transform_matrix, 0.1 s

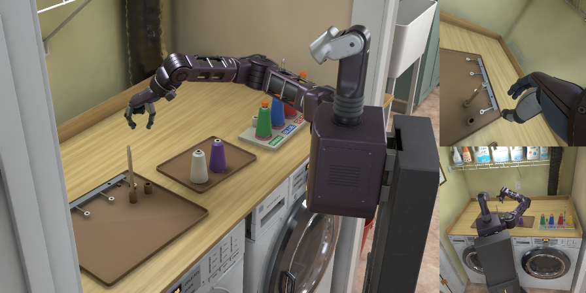R 603 -202 225, 6 1 -100, 99 13 6, 29, tips 12 19 105, 20 60 105, 6 59 105, -8 34 55, -18 33 50. Base. Camera 107 1213 1054, 16 -84 -52, -98 -19 0
matrix: -0.134 0.989 0.061 0.603 0.991 0.133 0.013 -0.202 0.005 0.062 -0.998 0.225; gripper: 0.029; thumb: 0.012 0.019 0.105; index: 0.020 0.060 0.105; middle: 0.006 0.059 0.105; ring: -0.008 0.034 0.055; little: -0.018 0.033 0.050
base: 0.000 0.000 0.000

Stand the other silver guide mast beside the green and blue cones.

matrix: -0.228 0.971 0.067 0.619 0.974 0.227 0.022 -0.153 0.006 0.070 -0.998 0.226; gripper: 0.028; thumb: 0.012 0.018 0.105; ring: -0.009 0.034 0.055; little: -0.017 0.032 0.049
